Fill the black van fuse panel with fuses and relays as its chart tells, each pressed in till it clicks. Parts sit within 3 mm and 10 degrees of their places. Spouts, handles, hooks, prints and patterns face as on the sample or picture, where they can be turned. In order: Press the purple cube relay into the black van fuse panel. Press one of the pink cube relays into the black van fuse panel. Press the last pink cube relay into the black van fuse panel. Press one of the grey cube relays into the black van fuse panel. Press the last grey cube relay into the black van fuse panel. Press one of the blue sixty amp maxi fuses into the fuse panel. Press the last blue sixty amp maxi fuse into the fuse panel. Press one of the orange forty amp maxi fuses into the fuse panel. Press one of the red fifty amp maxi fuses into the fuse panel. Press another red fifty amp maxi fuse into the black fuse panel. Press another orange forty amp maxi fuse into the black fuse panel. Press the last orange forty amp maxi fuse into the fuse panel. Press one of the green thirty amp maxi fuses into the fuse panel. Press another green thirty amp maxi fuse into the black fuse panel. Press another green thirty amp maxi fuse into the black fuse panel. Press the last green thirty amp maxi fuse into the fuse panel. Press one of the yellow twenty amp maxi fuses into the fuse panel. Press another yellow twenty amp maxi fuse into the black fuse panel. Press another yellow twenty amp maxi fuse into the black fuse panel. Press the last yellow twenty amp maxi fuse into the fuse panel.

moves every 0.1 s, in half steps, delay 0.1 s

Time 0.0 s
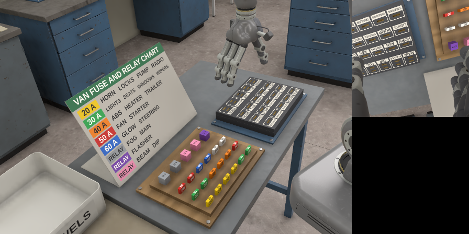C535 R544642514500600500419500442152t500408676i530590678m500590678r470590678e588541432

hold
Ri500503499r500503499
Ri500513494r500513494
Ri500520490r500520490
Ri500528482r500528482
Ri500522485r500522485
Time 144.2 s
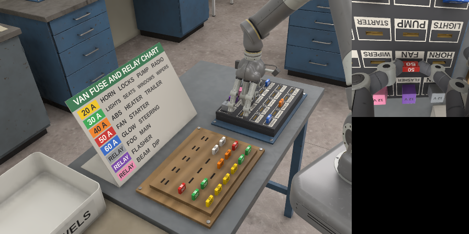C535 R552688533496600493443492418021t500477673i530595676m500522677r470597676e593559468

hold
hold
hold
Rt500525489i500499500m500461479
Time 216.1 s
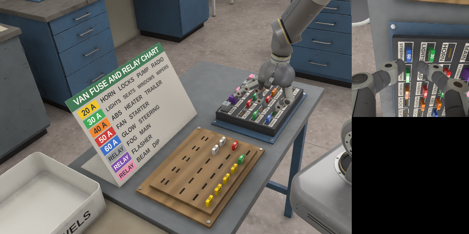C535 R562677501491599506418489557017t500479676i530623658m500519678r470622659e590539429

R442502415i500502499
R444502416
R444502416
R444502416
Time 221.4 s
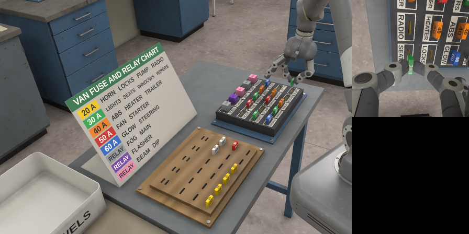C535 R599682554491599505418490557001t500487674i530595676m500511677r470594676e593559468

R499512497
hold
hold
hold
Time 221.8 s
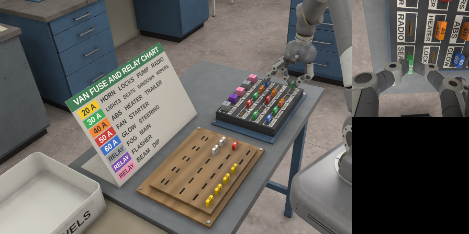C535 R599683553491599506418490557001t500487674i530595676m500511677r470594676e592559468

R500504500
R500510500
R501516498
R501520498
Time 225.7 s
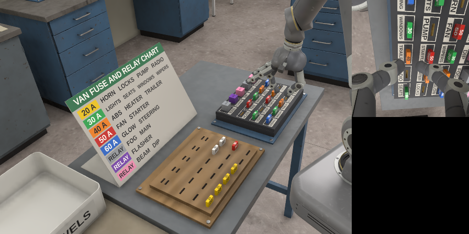C535 R578677523491599507418489557017t500479676i530622659m500519678r470625657e589544443

R439500410
R439500410
R439502412
R439502412
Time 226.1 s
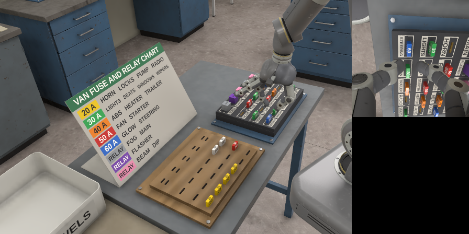C535 R564677503492599506418489557017t500479676i530622659m500519678r470624657e589540430

R439500412
R439500410
R441500410
R441500410
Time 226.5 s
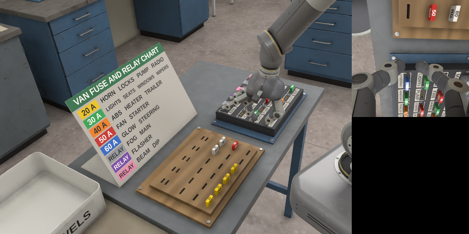C535 R550677484492599506418490557017t500479676i530622659m500519678r470624657e591537420

R439502412
R439502412
R439502410
R442510413
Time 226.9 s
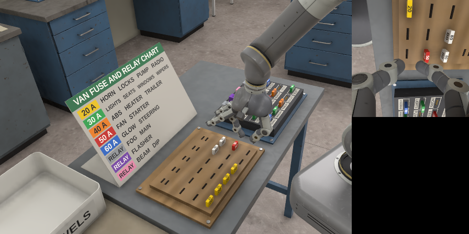C535 R536677464492599506418490557017t500479676i530622659m500519678r470624657e592537414

R447528423
R458544440
R477556468
R495554490
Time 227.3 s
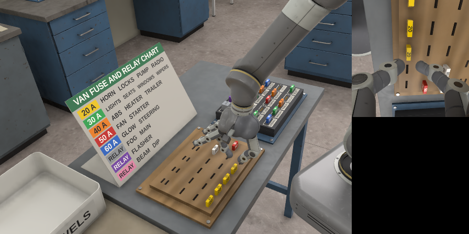C535 R527686451492599506418490557017t500479676i530622659m500519678r470624657e584538417

R500540500
R499522502
R502510501
hold
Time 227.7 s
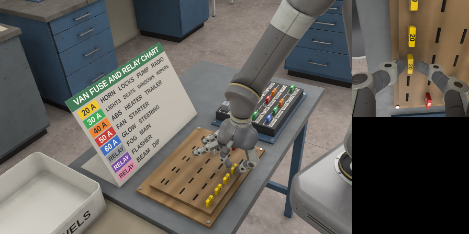C535 R527692450492599506418490557017t500479676i530622659m500519678r470624657e579540420

hold
hold
Rt500504500i500502498m500496500
hold
Rt500504500m500496500
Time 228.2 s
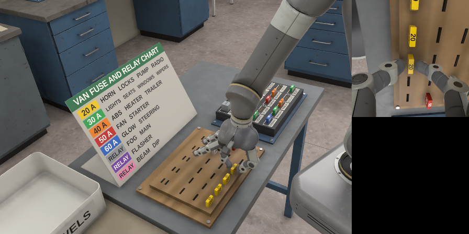C535 R528692451491599506418490557013t500481676i530621660m500517678r470624657e579540420

Rt500504500i500503497m500496500
Rt500504500m500496500
Rt500504500m500496500
Rt500502499m500496498
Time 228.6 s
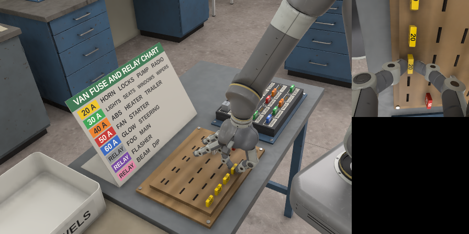C535 R528692451491599506418490557006t500484676i530621661m500514678r470624657e579540420

Rt500515493i500501499m500475488r500496503
Rt500527485i500498502m500458473r500493506
Rt500534480i500494505m500452465r500493506
R500494500t500533480i500493506m500453466r500492506
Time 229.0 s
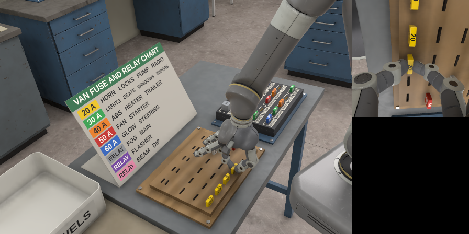C535 R528692451491599506418490557002t500486675i530618663m500511677r470619662e579540420

R500482500i500492506r500492506
R499462502i500494505m500452466r500492506
R502436507t500532481i500495504r500492505
R506426524r500492505
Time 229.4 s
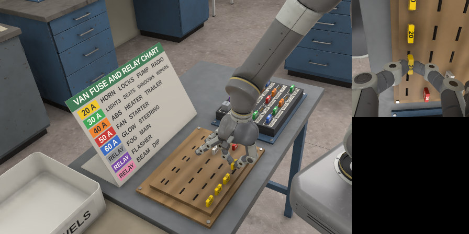C535 R528684451491599506418489557001t500487674i530610669m500511677r470610668e586538415

R512438555r500492505
R519460583r500492505
R521482599
R524496603
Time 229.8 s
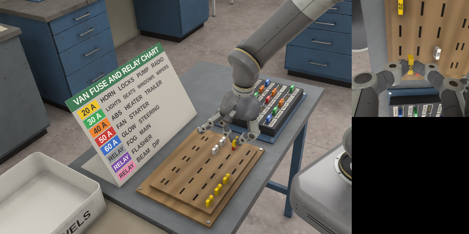C535 R531674468491599505418490557001t500487674i530608670m500511677r470601674e590537415

R524500604
R524500604
R524500604
R524500603i500499501r500500499
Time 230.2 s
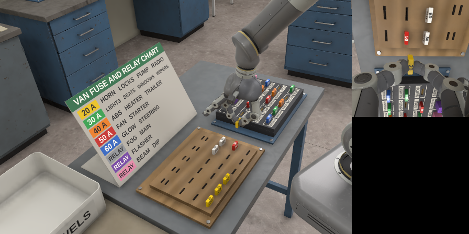C535 R537674491491599505418490557001t500487674i530608670m500511677r470599675e585540426

R522500602
R522502602
R522506597i500500499r500496501
R519514582
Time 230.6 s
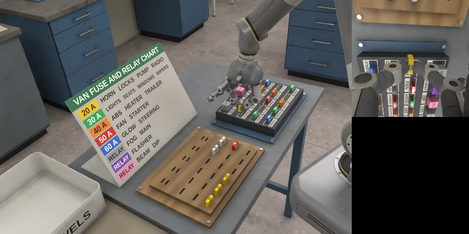C535 R542675513491600505418490557001t500487674i530605672m500511677r470598675e580544439

R512532553e479524541
R505540527
R501534509
R502520501
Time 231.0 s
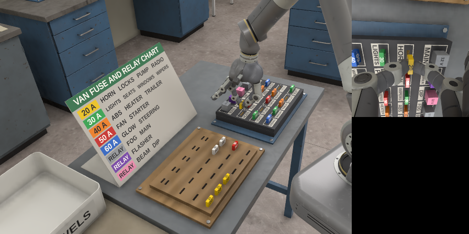C535 R544682521492600505418490557001t500487674i530602674m500511677r470595676e577549447

R501508498
R499502497
hold
hold
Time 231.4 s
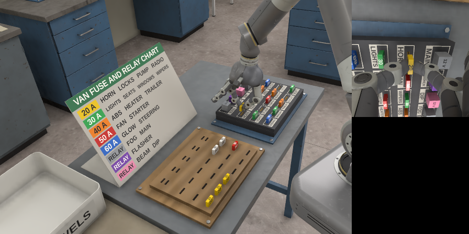C535 R544683521491599506418490557001t500487674i530602674m500511677r470595676e577549447

R501506498
R501514498
R500518500
R500520500
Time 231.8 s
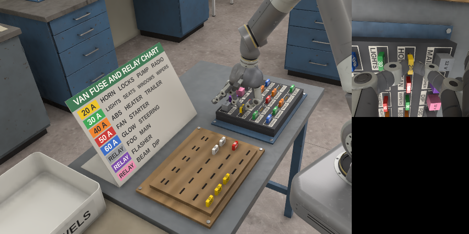C535 R544686521492599506418490557001t500487674i530602674m500511677r470595676e576550449

R501522498
R501530498
R501536498
R501540498
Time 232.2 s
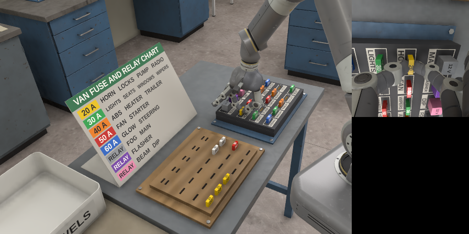C535 R544688521491599506418489557001t500488674i530602674m500512676r470595676e575551450

R500536500
R500534500
R498520499
R498506499
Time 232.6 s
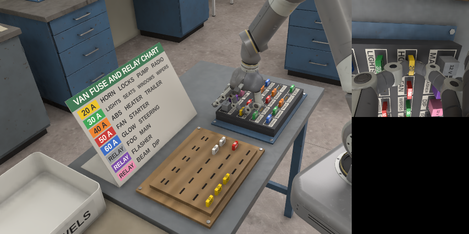C535 R544689521491599507418489557001t500488673i530602674m500512676r470595676e576551450

R500500500
R500496500
hold
hold
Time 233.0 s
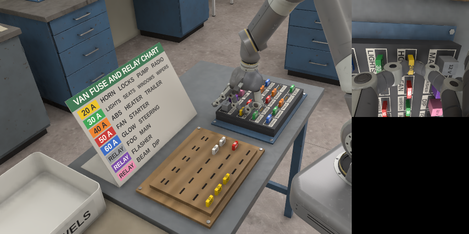C535 R544688521491599506418490557001t500487674i530602674m500512677r470595676e576551450

Rt500517492i500503498m500473486
Rt500501500i500501500m500499500
Rt500499500m500501500
Rt500498500m500502500
Rt500497499m500502499
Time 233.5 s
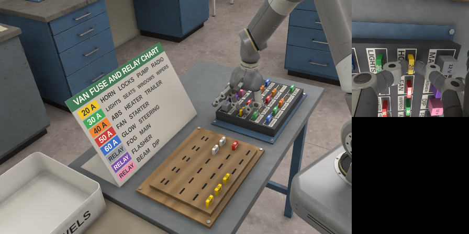C535 R544688521491599506418490557007t500485675i530602674m500515677r470595676e576551450

Rm500502499r500502499
Rt500497500i500504498m500502500r500505498
Ri500506496r500508496
R500492500t500497501i500512492m500502501r500515492
R500478500t500497501i500515489m500502501r500516490
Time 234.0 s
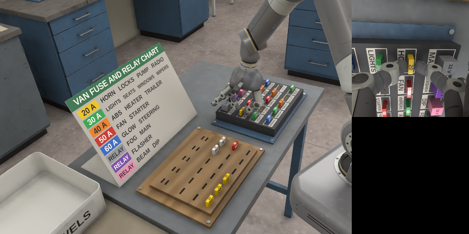C535 R544688521491599506418490557011t500482674i530605672m500517677r470600673e576550450

R497462490m500502501r500515490
R493446472t500498501i500507495r500512491
R486452446t500498501i500505495m500501500r500508494
R476474419i500506495m500501500r500506496
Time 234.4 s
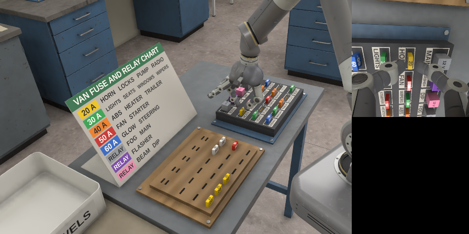C535 R543678516491599506418489557016t500480675i530618663m500519678r470618662e579545441

R471494404
R471500400r500504497
R471500398
R471500398
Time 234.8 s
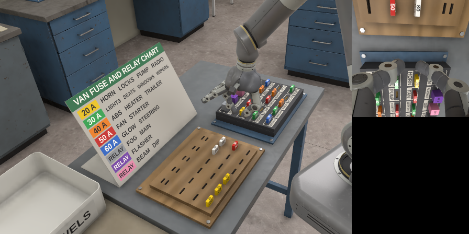C535 R537677495491599506418489557017t500479676i530624657m500519678r470623658e582541428

R471502400
R471502400
R472502401
R471502400
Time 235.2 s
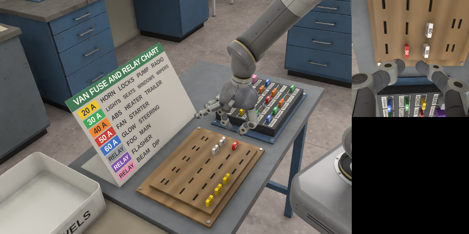C535 R530677473492599507418489557017t500479676i530625657m500519678r470624657e586538418

R471502400
R471504400
R474516408
R476534419
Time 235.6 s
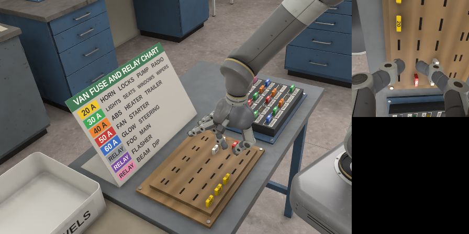C535 R523678451492599507418489557017t500479676i530625657m500519678r470624657e588537413

R483550443
R493556472
R498548493
R500534500
